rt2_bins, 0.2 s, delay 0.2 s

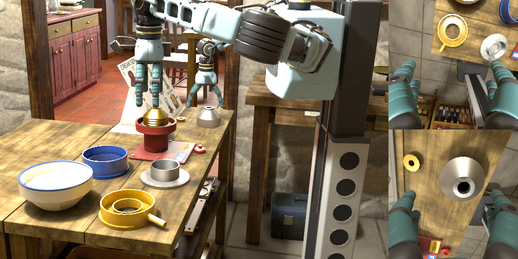R 296 -468 96, 0 1 -100, -100 -5 0, 112, tips 19 -66 131, 19 66 131, -19 66 131, -19 -66 131. L 446 272 329, 0 0 -100, 0 -100 0, 112, tips 19 66 131, 19 -66 131, -19 -66 131, -19 66 131. Base. Camera 342 1397 631, 0 -94 -33, -100 0 2

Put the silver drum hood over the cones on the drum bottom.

0 128 127 128 128 128 128 0 128 128 128 128 128 128 128 128 128 128 128 128 128 128 128 128 128 128 0 128 128 128 128 128 128 128 128 128 128 128 128 128 128 128
